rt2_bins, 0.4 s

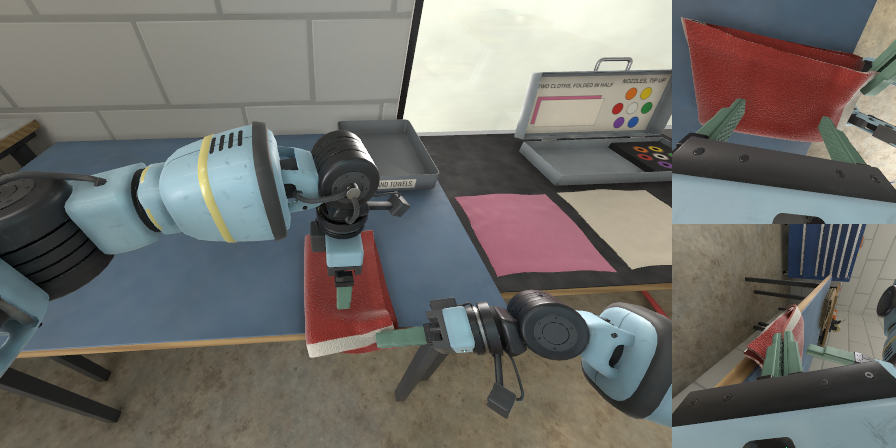R 380 -93 824, 12 91 -41, -23 42 88, 3. L 485 -33 856, 0 0 -100, -100 1 0, 100. Base. Head -4 45. Camera 217 -6 1243, 71 -5 -71, -7 -100 0

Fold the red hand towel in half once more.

0 126 123 128 128 129 128 255 128 128 128 128 128 128 23 128 128 128 128 128
